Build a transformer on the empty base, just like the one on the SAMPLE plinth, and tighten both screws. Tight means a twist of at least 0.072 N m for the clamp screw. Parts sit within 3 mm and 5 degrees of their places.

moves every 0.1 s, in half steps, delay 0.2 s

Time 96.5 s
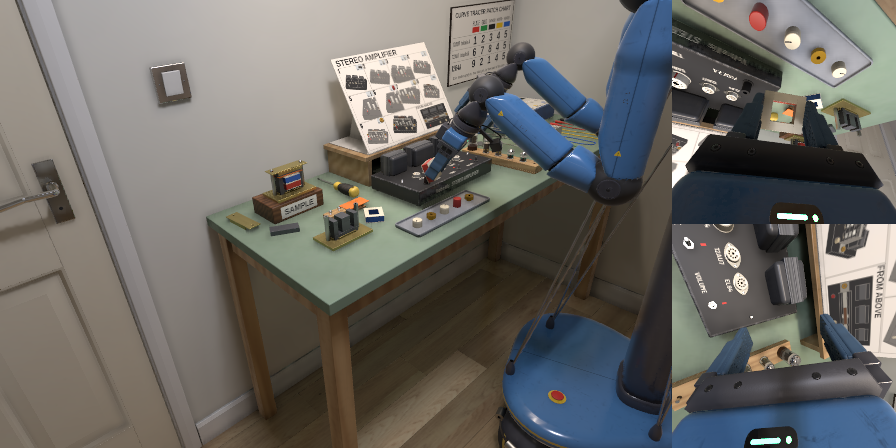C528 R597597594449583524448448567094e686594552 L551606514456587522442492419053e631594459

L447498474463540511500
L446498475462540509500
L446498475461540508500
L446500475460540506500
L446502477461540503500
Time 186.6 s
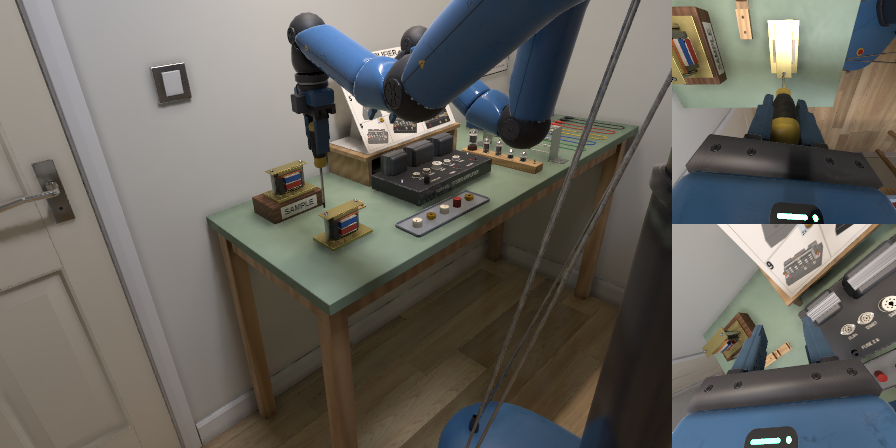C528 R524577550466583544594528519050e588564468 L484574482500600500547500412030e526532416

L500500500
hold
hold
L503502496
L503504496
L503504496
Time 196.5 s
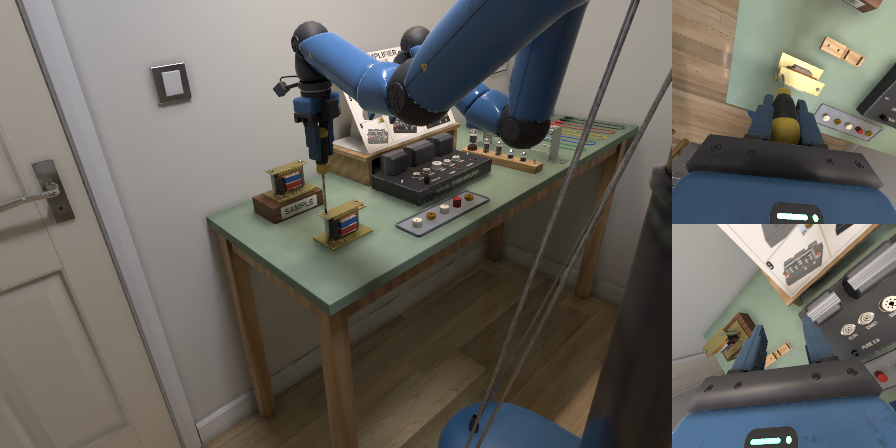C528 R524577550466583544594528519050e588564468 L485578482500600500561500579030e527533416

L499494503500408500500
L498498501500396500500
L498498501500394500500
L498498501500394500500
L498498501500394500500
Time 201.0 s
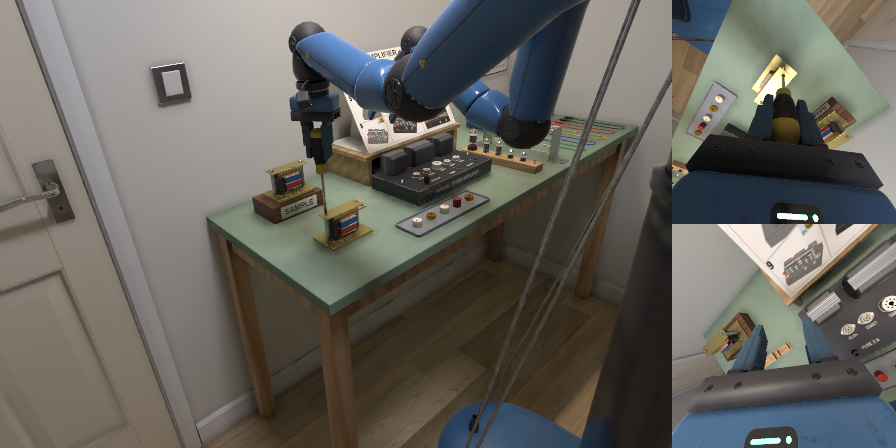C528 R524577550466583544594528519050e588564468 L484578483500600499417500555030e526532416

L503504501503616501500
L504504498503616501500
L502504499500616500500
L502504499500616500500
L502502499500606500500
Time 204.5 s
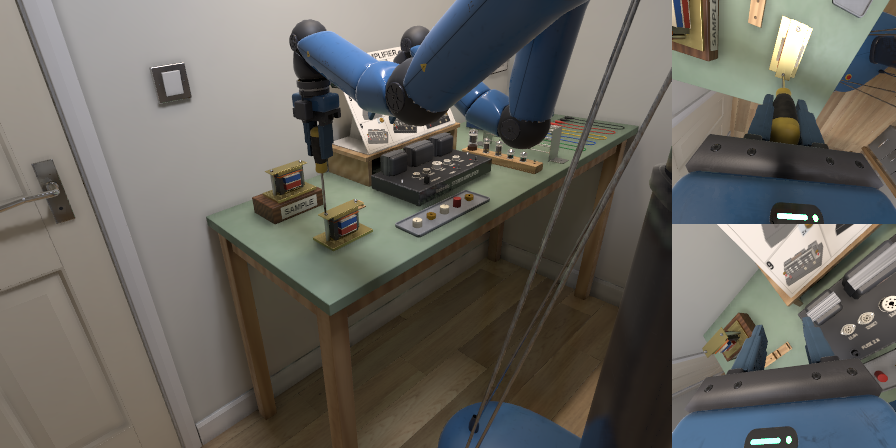C528 R524577550466583544594528519050e588564468 L485577482500600500576500435030e527533415

hold
hold
L499504498500550500500
L497504499500598500500
L497504499500612500500
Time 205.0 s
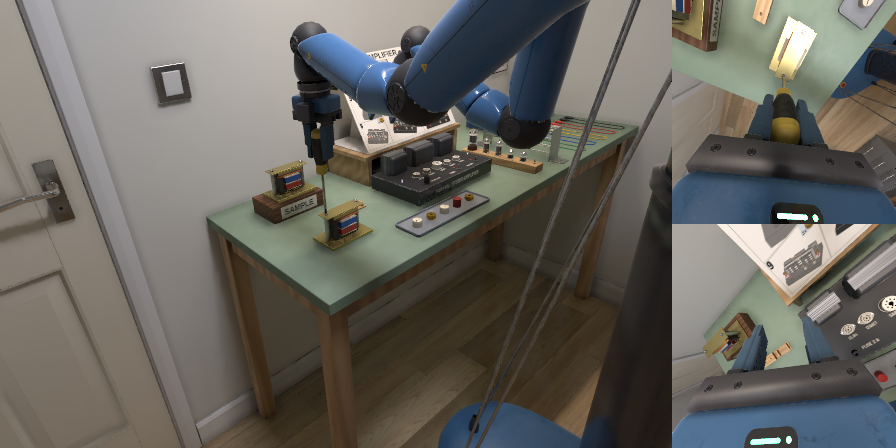C528 R524577550466583544594528519050e588564468 L485578482500600500578500437030e527533415

L496504500500614500500
L496504500500616500500
L496504502500616500500
L496504502499616503500
L498504501501616502500
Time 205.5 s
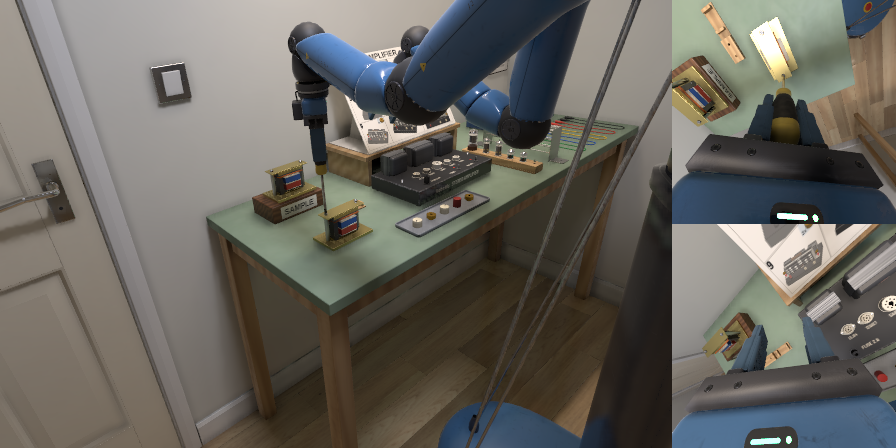C528 R524577550466583544594528519050e588564468 L484578482500600500482500402030e526533415

L499504503501616502500
L499504503501616502500
L499504503500616500500
L499504503500616500500
L500504504501616502500
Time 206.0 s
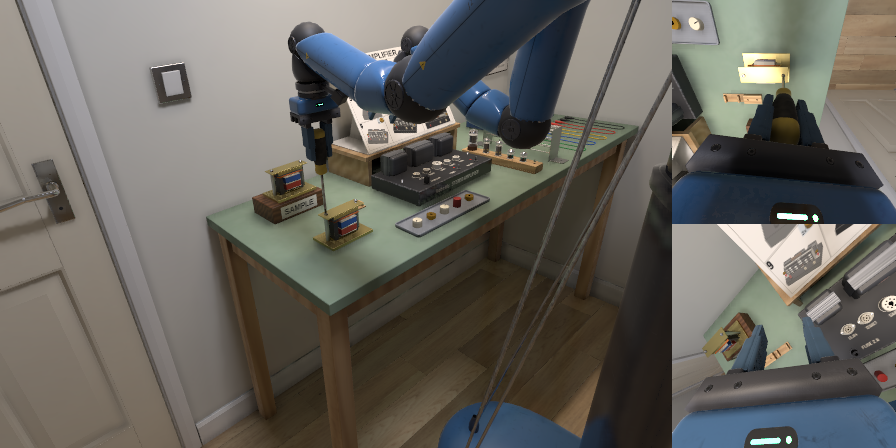C528 R524577550466583544594528519050e588564468 L484578482500600500408500461030e526532415

L502504504501616502500
L502504504501616502500
L501504502501616502500
L501504502500616500500
L503504501502616499500
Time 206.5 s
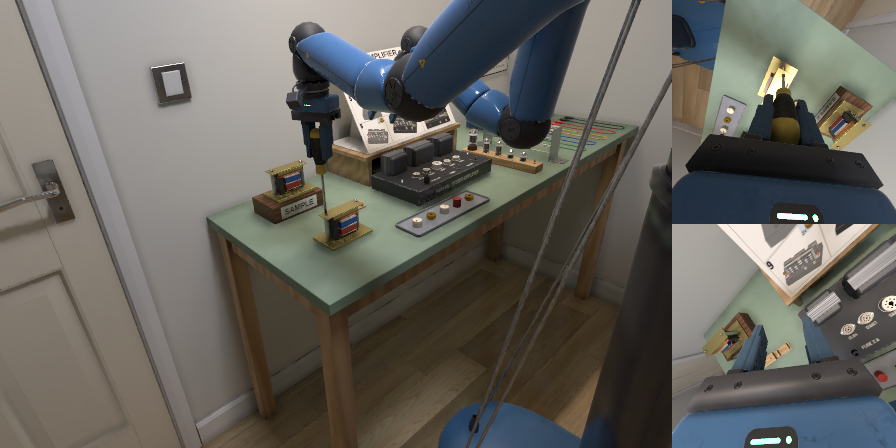C528 R524577550466583544594528519050e588564468 L485578483500600499423500564030e527532416

L502504499502616499500
L502504499502616499500
L502504499500616500500
L504502498500606500500
L502500499502558499500
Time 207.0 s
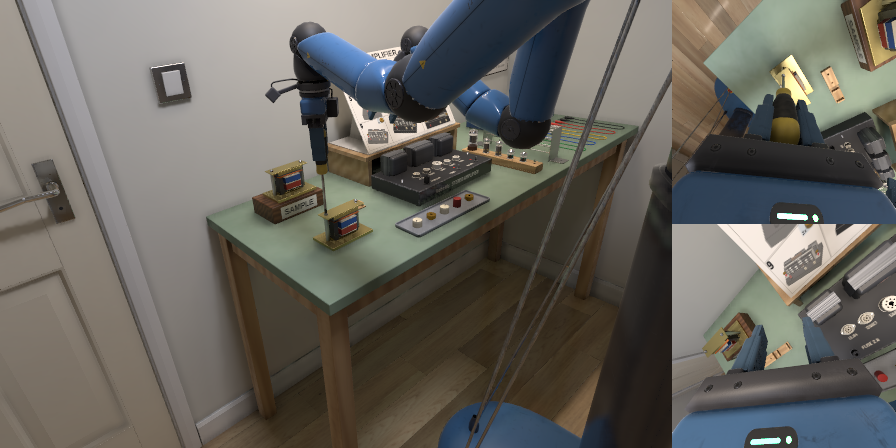C528 R524577550466583544594528519050e588564468 L485578483500600500522500597030e527532416

L500496500502506499500
L500492500500480500500
L500490500500466500500
L501492502500438500500
L499494503500410500500
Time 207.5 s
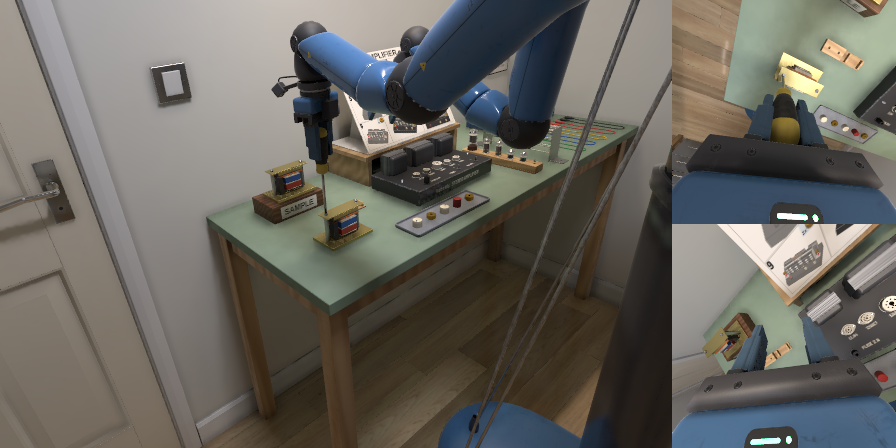C528 R524577550466583544594528519050e588564468 L485578483500600500555500583030e527533416

L498496501500396500500
L497498499500394500500
L497500499500394500500
L498500501500394500500
L498498501500394500500
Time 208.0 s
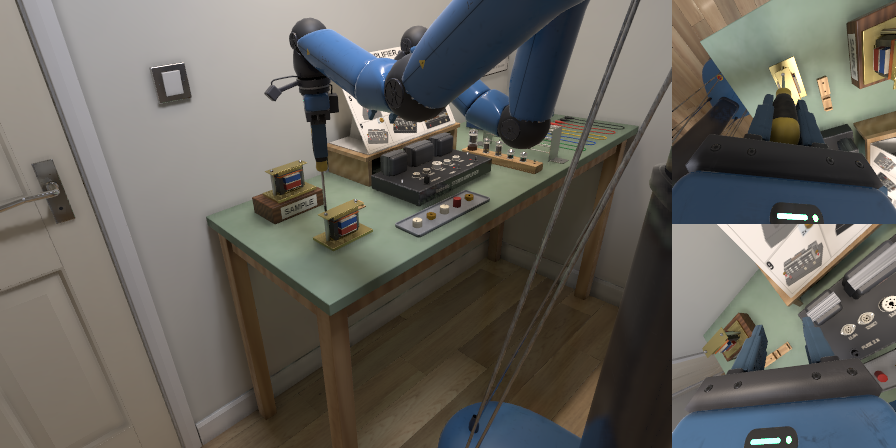C528 R524577550466583544594528519050e588564468 L485577483500600500479500598030e527532416

L497498499500392500500
L499498498500392500500
L499500498500394500500
L498500496500394500500
L498498496500394500500
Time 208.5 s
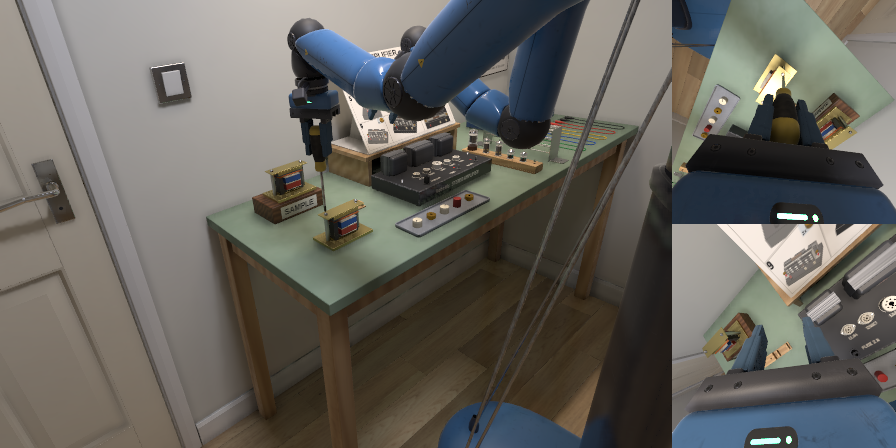C528 R524577550466583544594528519050e588564468 L484577483500600500405500532030e526532416

L501498497500394500500
L501500497500394500500
L501500497500394500500
L501498497500392500500
L503498496500392500500
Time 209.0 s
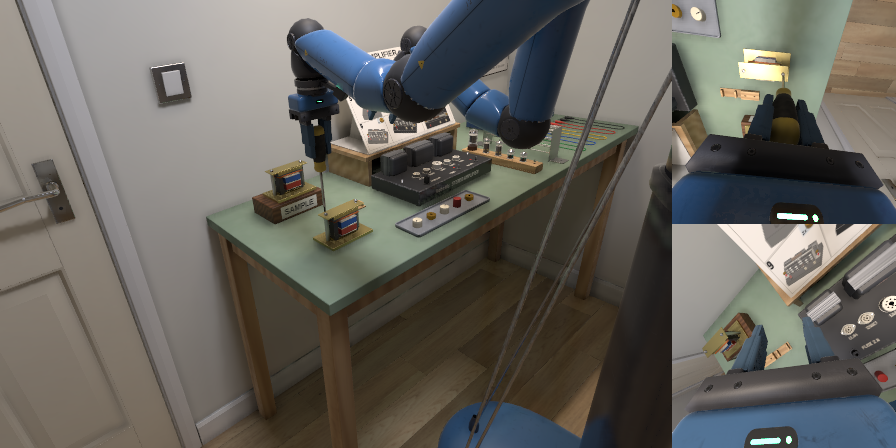C528 R524577550466583544594528519050e588564468 L484577482500600500430500428030e526532416

L504498498500394500500
L504500498500394500500
L504500498500394500500
L504500498500394500500
L503502501500398500500
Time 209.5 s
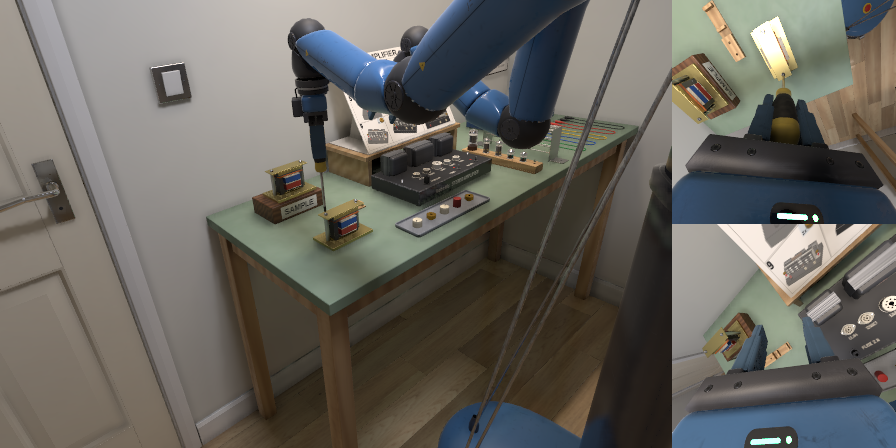C528 R524577550466583544594528519050e588564468 L484577482500600500526500403030e527533415

L503504501500428500500
L502506499501460502500
L500508500501482502500
L500506500
hold
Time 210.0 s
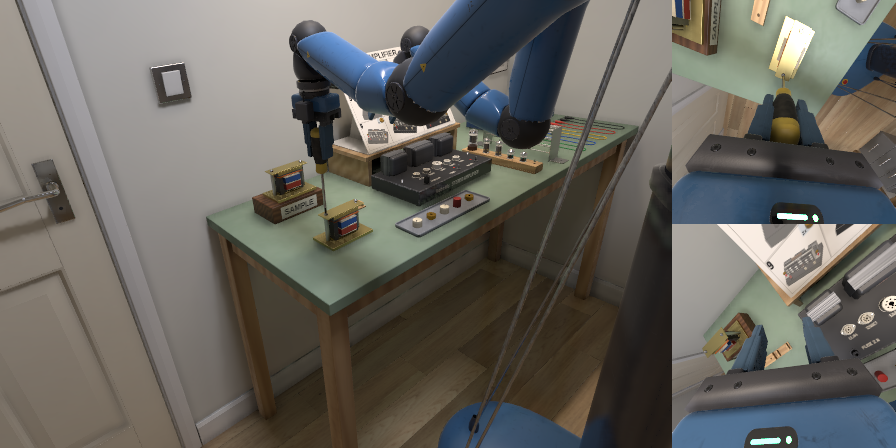C528 R524577550466583544594528519050e588564468 L485578482500600500580500440030e527533415

hold
L497504499500550500500
L497504499500598500500
L497504499500614500500
L496504500498616501500
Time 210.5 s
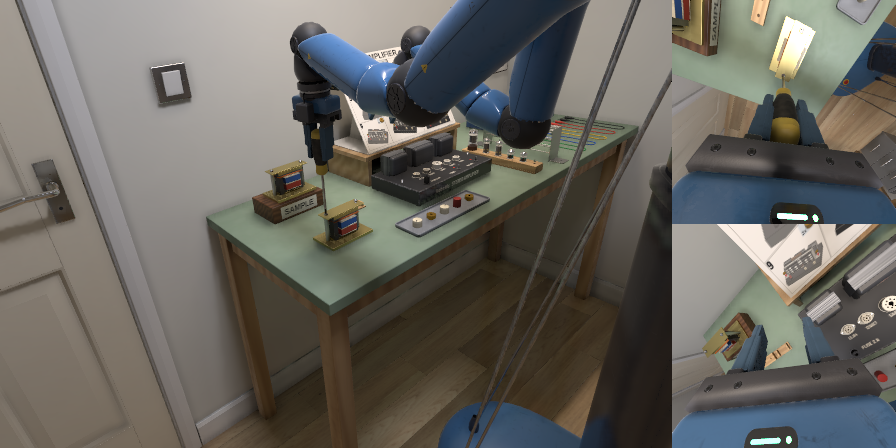C528 R524577550466583544594528519050e588564468 L485578482500600500571500430030e527533415

L496504502498616501500
L496504502500614500500
L496504502500616500500
L498504501501616502500
L498504501501616502500
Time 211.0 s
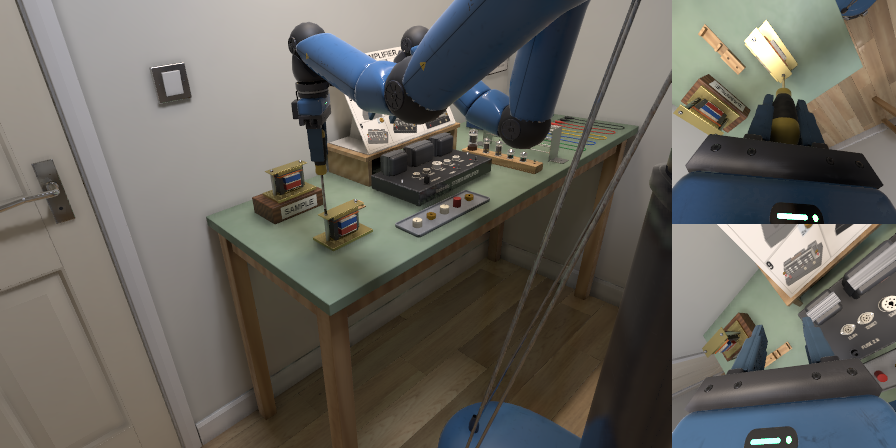C528 R524577550466583544594528519050e588564468 L484578482500600500461500408030e526532416

L499504503501616502500
L499504503501616502500
L499504503501616502500
L499504503501614502500
L500504504501614502500
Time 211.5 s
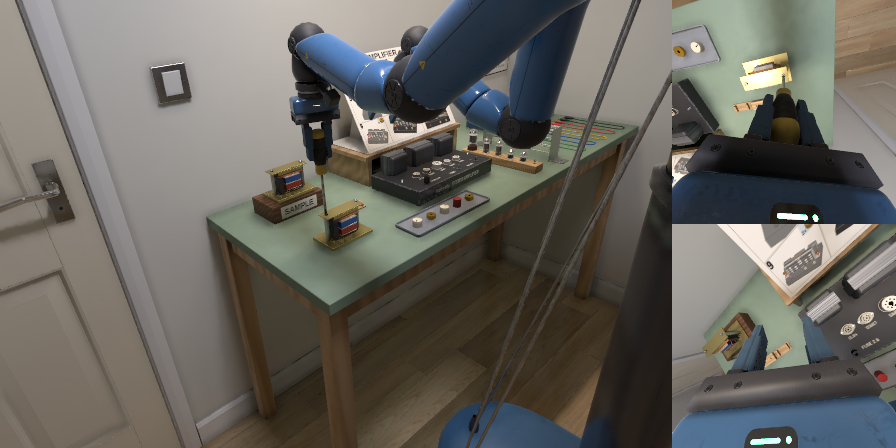C528 R524577550466583544594528519050e588564468 L484578482500600500400500493030e526532416

L502504504501616502500
L501504502501616502500
L501504502501616502500
L501504502501616502500
L502504499500616500500
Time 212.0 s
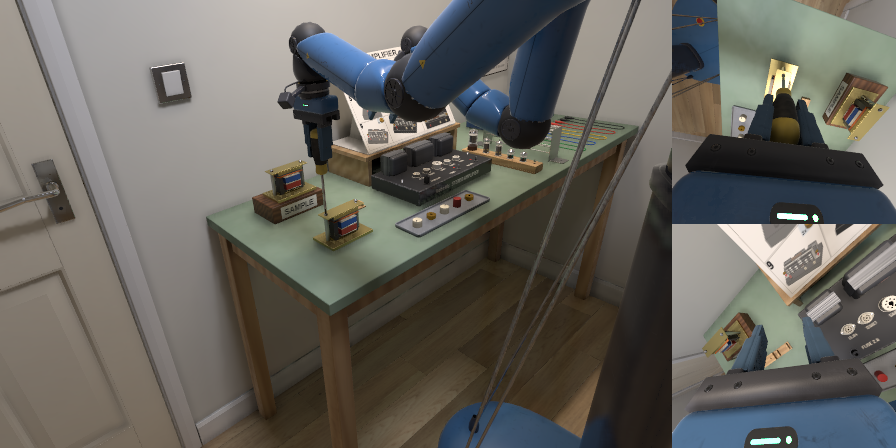C528 R524577550466583544594528519050e588564468 L485579483500600500439500579030e527532416

L502504499502616499500
L502504499502616499500
L502502499500606500500
L502500499500558500500
L500496500502506499500
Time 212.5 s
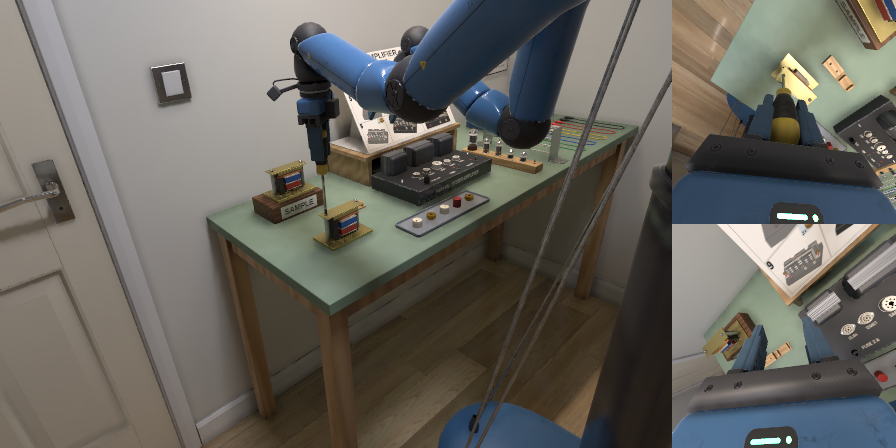C528 R524577550466583544594528519050e588564468 L485579483500600500543500590030e527532416

R500500500 L500492500502480499500
L500488500502466499500
L498492501500438500500
L498496501500410500500
L499498503500396500500
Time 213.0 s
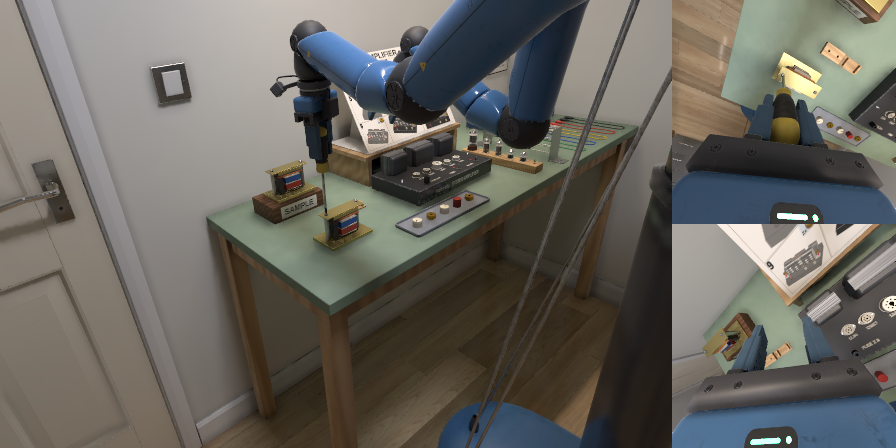C528 R524577550466583544594528519050e588564468 L485577483500600500552500586030e527533416

L498498501500394500500
L498498501500394500500
L497500499500394500500
L497498499500394500500
L499498498500392500500
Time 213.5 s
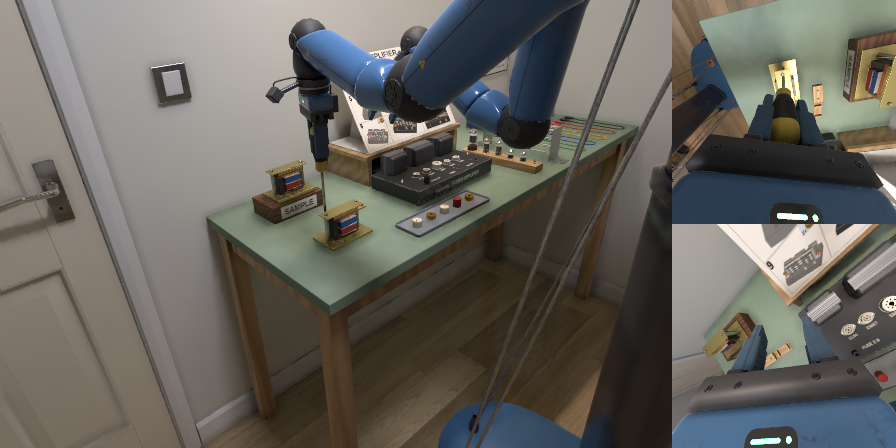C528 R524577550466583544594528519050e588564468 L485577483500600500460500591030e527532416

L499498498500392500500
L499500498500394500500
L499500498500394500500
L499498498500394500500
L500498496500394500500
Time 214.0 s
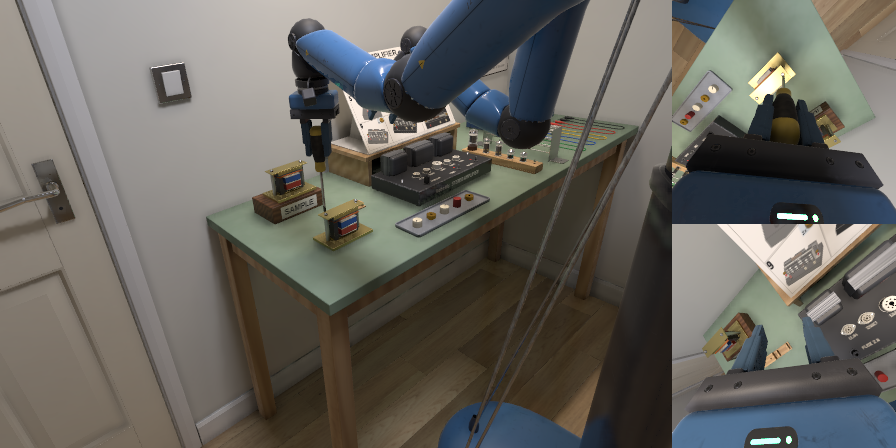C528 R524577550466583544594528519050e588564468 L484577483500600500401500512030e526532416

L500498496502394499500
L501500497502392499500
L501500497500392500500
L504500498500394500500
L504498498500394500500
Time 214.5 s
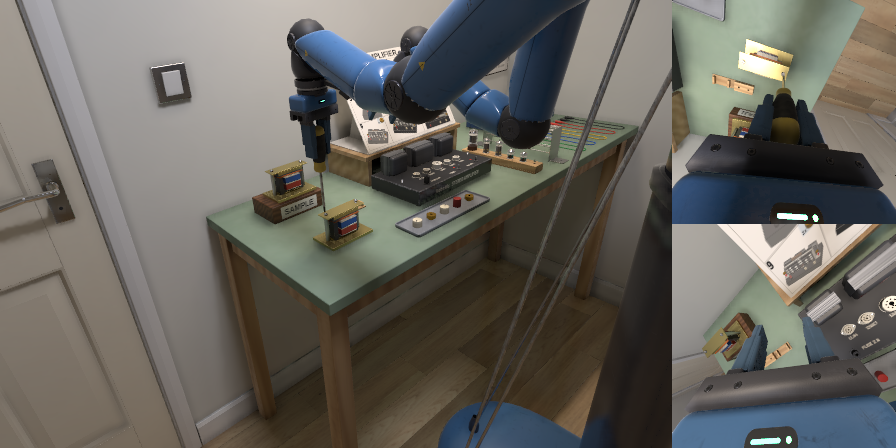C528 R524577550466583544594528519050e588564468 L484577482500600500438500421030e526533415

L504498498500394500500
L502498499502394499500
L502500499502394499500
L502504499500398500500
L504506500500428500500
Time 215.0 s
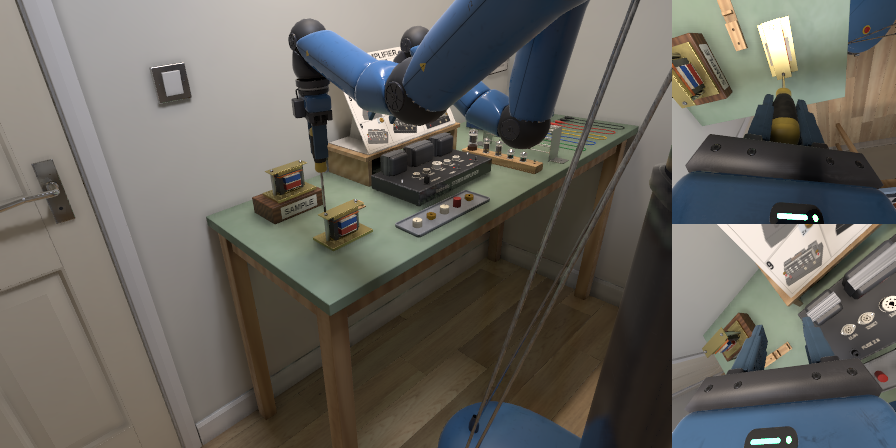C528 R524577550466583544594528519050e588564468 L484577482500600500536500407030e527533415

L503506501500460500500
L500506500500482500500
L500506500
hold
hold
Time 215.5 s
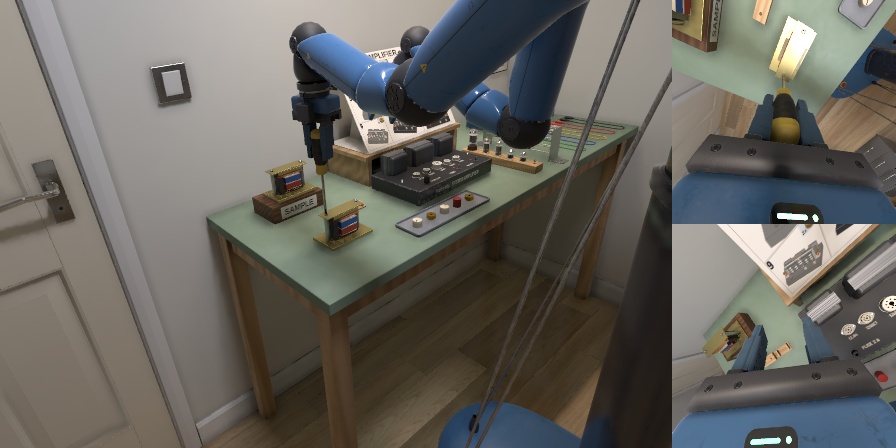C528 R524577550466583544594528519050e588564468 L485578482500600500581500442030e527533415

hold
L499504498500544500500
L497504499500588500500
L497504499500602500500
L497504499500602500500
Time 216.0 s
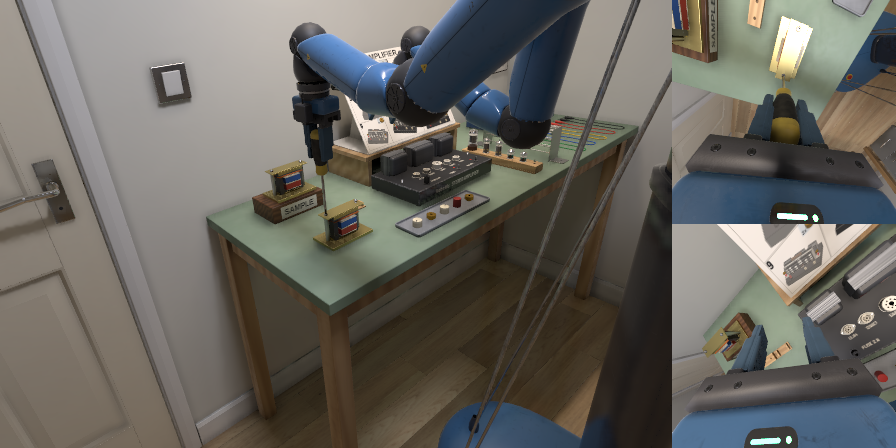C528 R524577550466583544594528519050e588564468 L485579482500600500566500425030e527533415

L497504499498602501500
L498504501498604501500
L496504502500604500500
L496504502501604502500
L498504501501602502500
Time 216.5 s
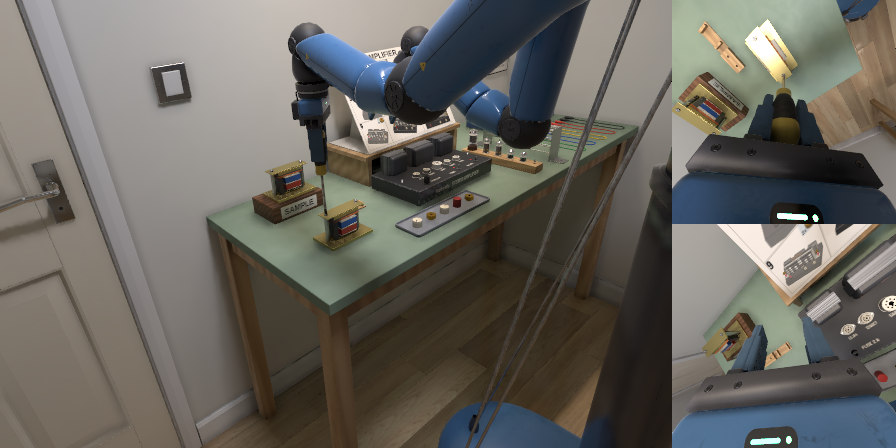C528 R524577550466583544594528519050e588564468 L484579482500600500466500406030e526532415

L498504501501602502500
L499504503501604502500
L499504503499600503500
L499504503499584503500
L498504501500566500500
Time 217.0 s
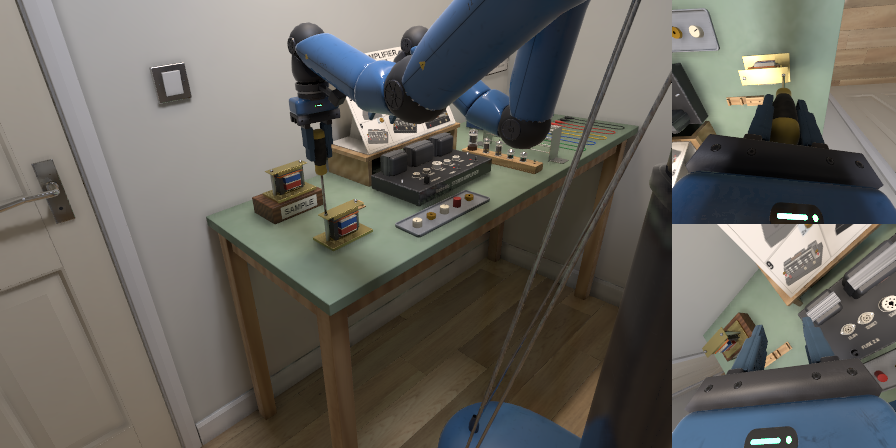C528 R524577550466583544594528519050e588564468 L484579482500600500403500475030e526532416

L498504501500558500500
L498504501501558502500
L498504501501558502500
L499504503501558502500
L499504503501558502500
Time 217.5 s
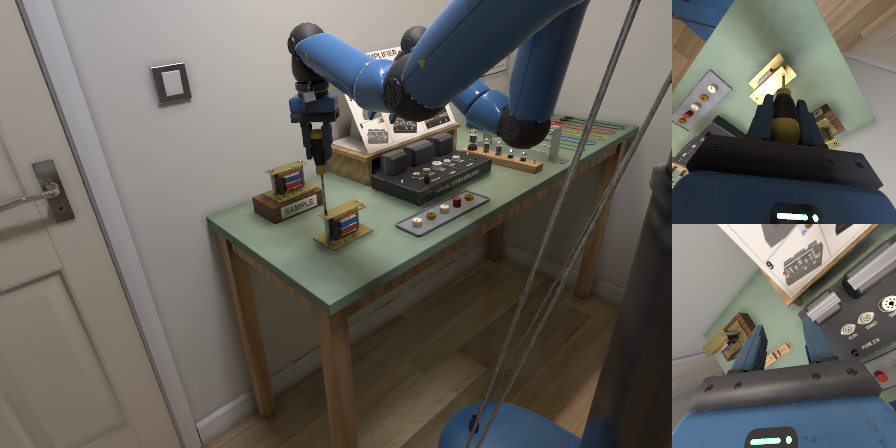C528 R524577550466583544594528519050e588564468 L484579483501600500403501526030e526532416

L501504502501554502500
L500504500501536502500
hold
hold
L498502501501492502500
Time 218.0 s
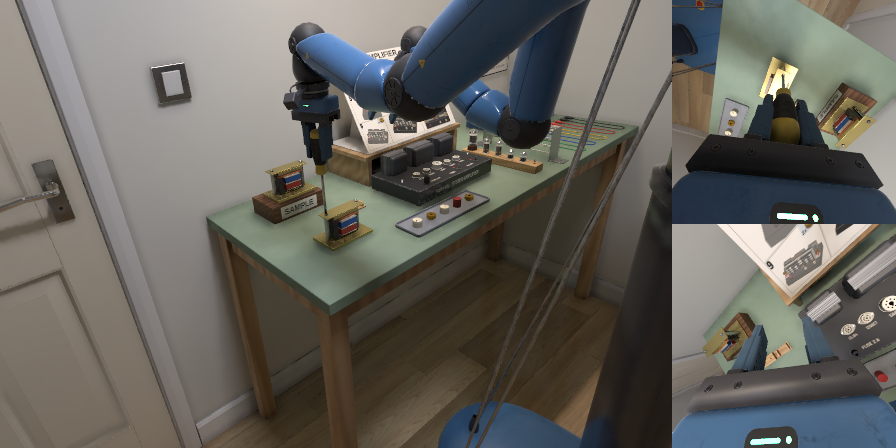C528 R524577550466583544594528519050e588564468 L484579483500600500421500561031e526532416

L498500501500482500500
L498498501500486500500
L500494500
L500488500
L500486500501500502500
